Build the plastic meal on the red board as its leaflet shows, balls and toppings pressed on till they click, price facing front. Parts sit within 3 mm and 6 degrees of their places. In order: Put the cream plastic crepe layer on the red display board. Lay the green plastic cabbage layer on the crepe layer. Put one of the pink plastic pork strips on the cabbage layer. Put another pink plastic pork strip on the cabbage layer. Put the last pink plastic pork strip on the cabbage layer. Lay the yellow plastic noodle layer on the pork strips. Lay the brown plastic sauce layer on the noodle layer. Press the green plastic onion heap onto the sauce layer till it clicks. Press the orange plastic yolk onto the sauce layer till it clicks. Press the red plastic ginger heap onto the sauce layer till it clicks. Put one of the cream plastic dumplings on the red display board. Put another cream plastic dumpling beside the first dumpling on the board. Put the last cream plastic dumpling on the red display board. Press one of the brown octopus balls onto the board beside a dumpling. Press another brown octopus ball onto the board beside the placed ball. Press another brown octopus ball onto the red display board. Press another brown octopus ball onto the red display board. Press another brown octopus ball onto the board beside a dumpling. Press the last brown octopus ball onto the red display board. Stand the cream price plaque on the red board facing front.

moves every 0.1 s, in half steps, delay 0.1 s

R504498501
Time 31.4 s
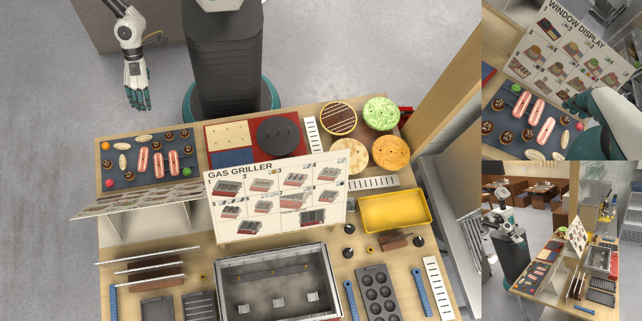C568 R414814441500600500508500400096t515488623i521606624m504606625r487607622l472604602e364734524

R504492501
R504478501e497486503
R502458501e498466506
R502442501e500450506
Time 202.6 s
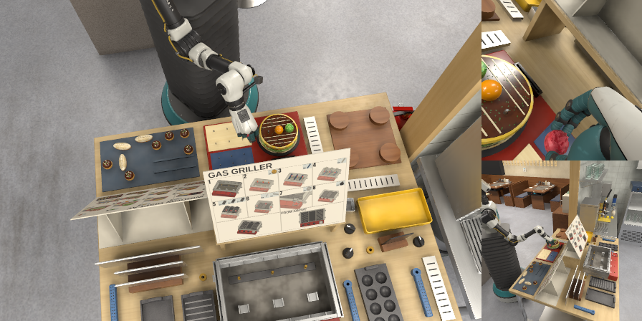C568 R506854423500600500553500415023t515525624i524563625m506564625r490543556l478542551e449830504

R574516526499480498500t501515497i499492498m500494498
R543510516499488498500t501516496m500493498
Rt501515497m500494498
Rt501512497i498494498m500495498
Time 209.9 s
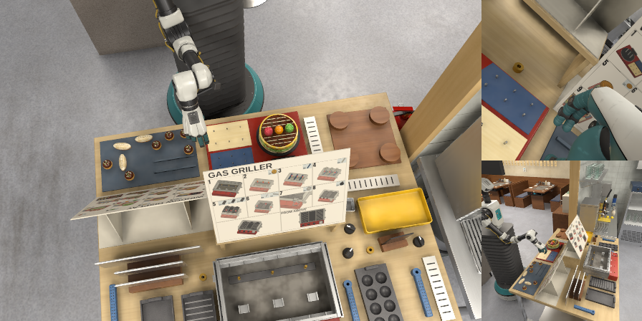C568 R453851417500600500522500403037t515521624i524573625m506573625r490540566l479539560e432830513

B501504471
B501502487
hold
hold
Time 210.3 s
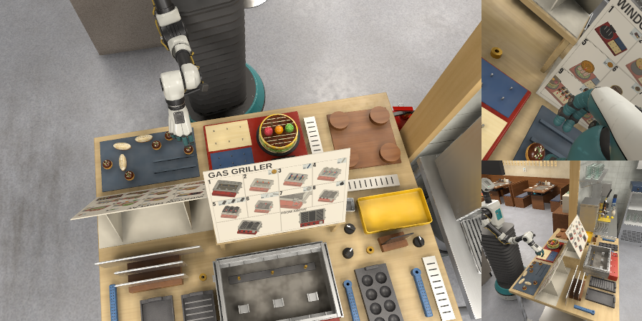C568 R445851417500600500517500401037t515521624i524573625m506573625r490540566l479539560e430830514

hold
hold
hold
R477504510t500502500i500499500m500499500
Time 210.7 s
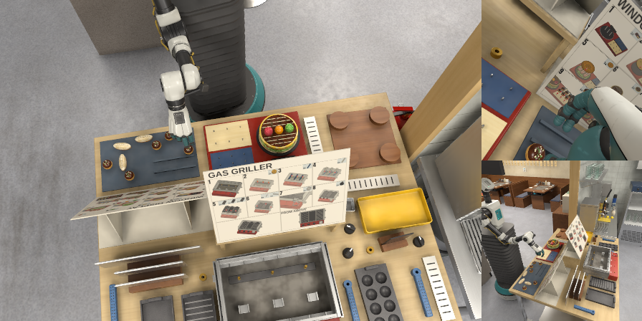C568 R445851417500600500517500402037t515521624i524573625m506573625r490540566l479539560e430830514

R448512515t500507499i500496500m500496499r500500499l500500499
R422520523t500503500i500498500m500498500r500500499l501500500
R410522526t500499500i500501500m500501500r500500501
R404526528i500501500m500501500r500500501
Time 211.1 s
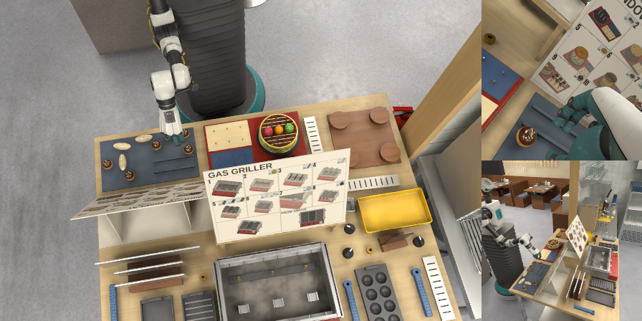C568 R431855420500600500517500402031t515524624i524571625m506571625r490540566l479539559e417835517

R405524529
R404526528500498500500
R406524527
R404526528
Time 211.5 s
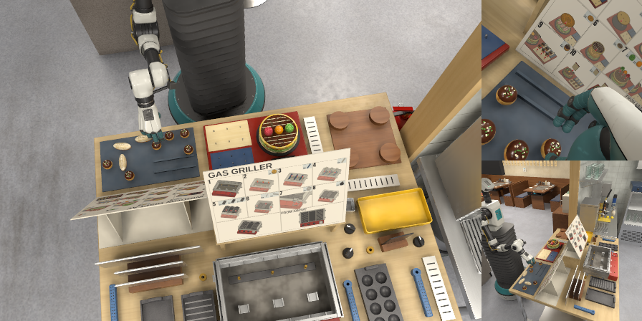C568 R412861425500600500518500402034t515523624i524571625m506571625r490540566l479539560e395837524

R408524527
R424518521
R448510515
R475504508
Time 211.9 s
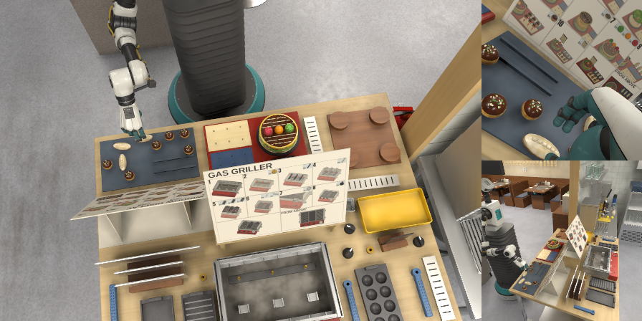C568 R396865429501600500518500402034t515523624i524571625m506571625r490540566l479539560e375833530

R493500504
hold
hold
hold
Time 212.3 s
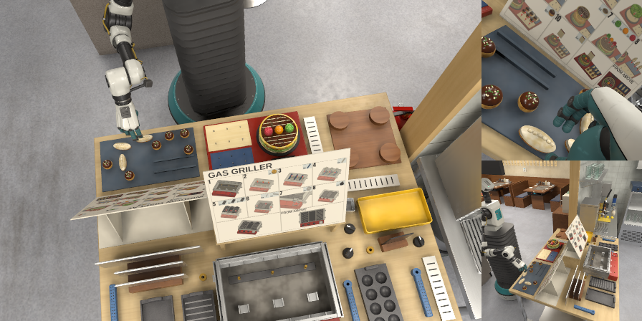C568 R395865430501600500518500402034t515523624i524571625m506571625r490540566l479539560e374832531

hold
R510524494501500502500
R518550488
R518556488
R510544494
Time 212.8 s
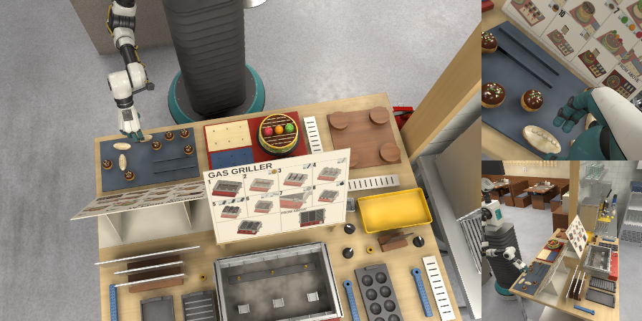C568 R396872428500600501518501402034t515523624i524571625m506571625r490540566l479539560e380835530

R502530501
R501520502
hold
Ri500501500
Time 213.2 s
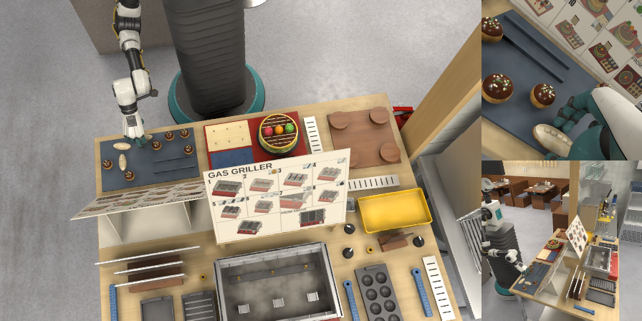C568 R397878428500600500518500402033t515523624i524570625m506571625r490540566l479539560e382836530

hold
Rt500505500i500496500m500496500
hold
Ri500496500m500496500
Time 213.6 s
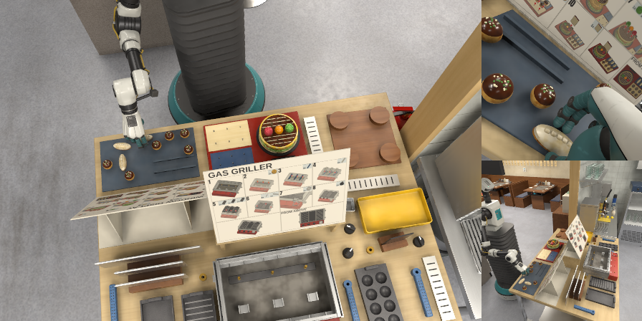C568 R397878428500600500518500402028t515526624i524569625m506568625r490540566l479539560e382836530

Rt500504500i500495500m500495500
Rt500504500i500495500
Rt500499500i500495500m500501500
Rt500504499i500499499m500498499
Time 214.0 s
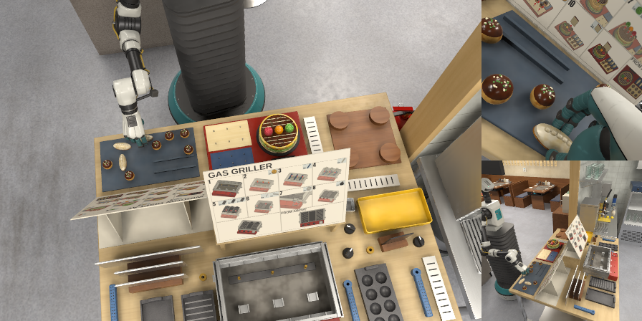C568 R397878427500600500518500402024t515527625i524566626m507566626r490540566l479539560e382836530

Rt501510498i499497499m500496499r500500498l500501498
Rt501515496i499494498m499493498r500500497l500500497
Rt501514496r500500497
R501496502t501514496i499492498m500492497r500500497l501500497
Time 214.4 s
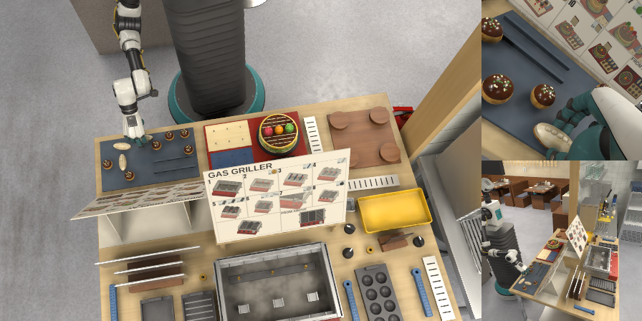C568 R397878428500600500518500402022t515529624i524566625m506565625r490540563l479539557e382836530

R501484504r500500497
R501460502r500500497l501501498
R502426501r500500497l500500498
R502426501
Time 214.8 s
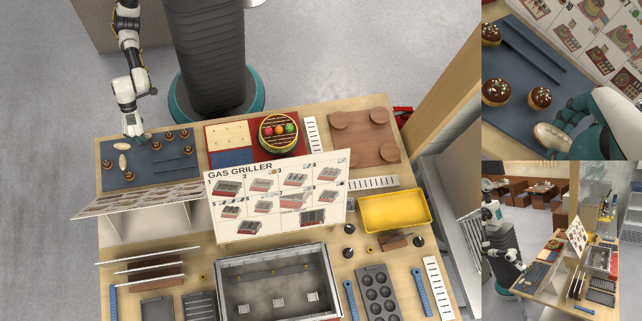C568 R397871428500600500518500402022t515529624i524566625m507565625r490540560l479540554e380835530

R502456501r500501497l500500498
hold
hold
Rr500501499l500501499
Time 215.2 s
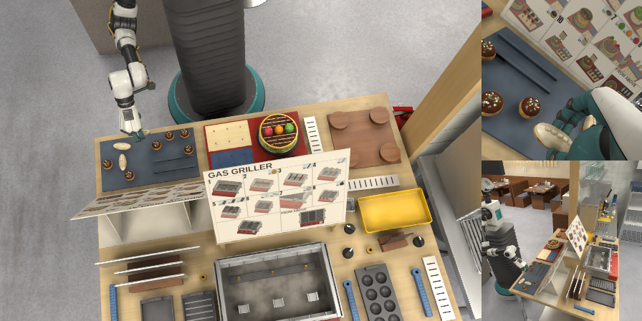C568 R397866428499600500518500402022t515529624i524566625m507565625r490541557l479540552e379834528

hold
R501496502 B505506502
Rr499501499l500501499 B512515506
B521526511
B528535515
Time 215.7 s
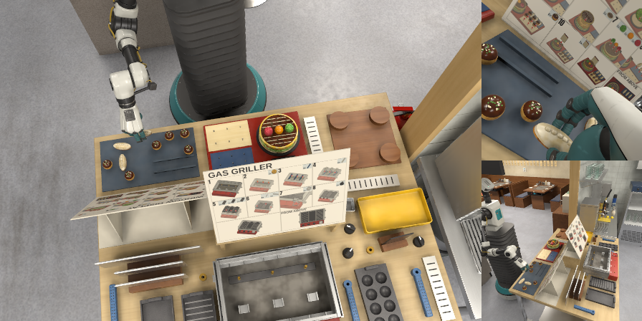C568 R402865426500600500519500402022t515529624i524566625m507565625r490542556l478541551e387834524

B533543518
B537547520
B539549520
R498498501 B537547520
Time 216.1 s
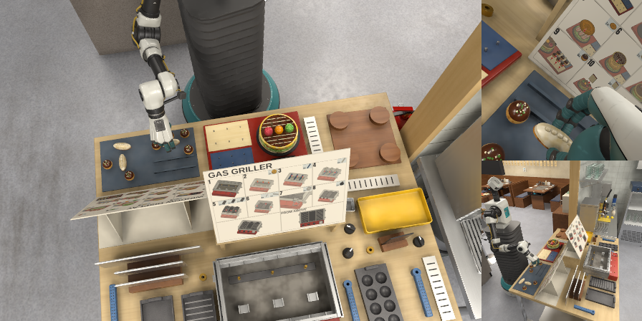C568 R435865415499600500525500403022t515529624i524566625m507565625r490542556l478542551e413834512

B534544519
B529537516
B523529512
B516519508
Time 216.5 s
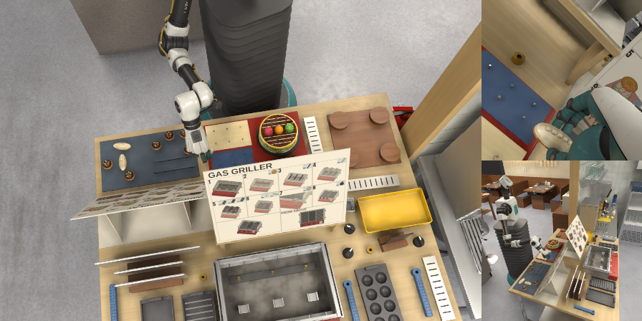C568 R464866406499600501530501404022t515529624i524566625m507565625r490542556l478542551e434833503

B507509504
hold
hold
hold
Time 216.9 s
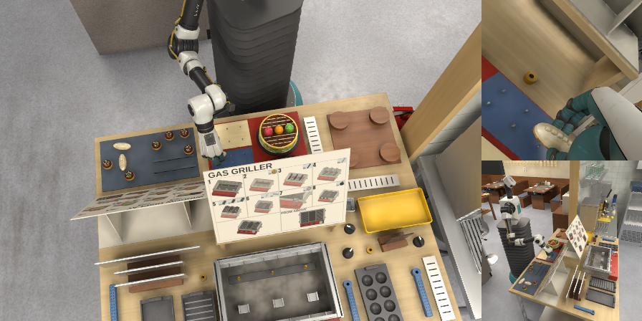C568 R469866405499600500531500405022t515529624i524566625m507565625r490542556l478542551e437833502

hold
hold
hold
hold
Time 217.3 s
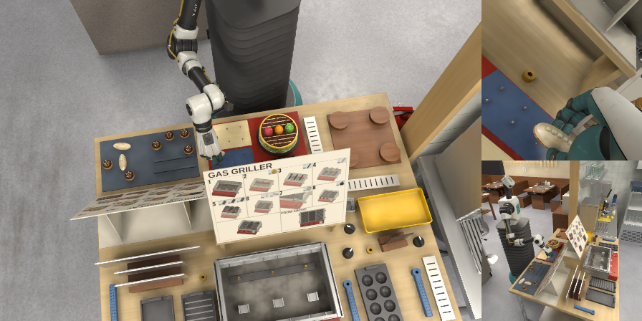C568 R469866405499600500531500405022t515529624i524566625m507565625r490542556l478542551e438834502

hold
R505498503500510500500
R514498504500522500500
R520498503500530500500
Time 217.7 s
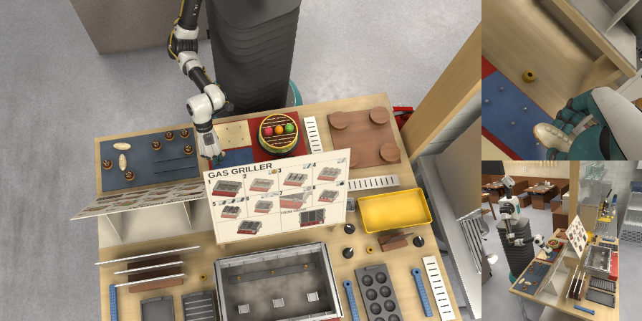C568 R470866405500600500526500404022t515529624i524566625m507565625r490542556l478542551e441835503

R522500502500536500500
R524500502500538500500
R524502502499540502500
R522502504499540502500
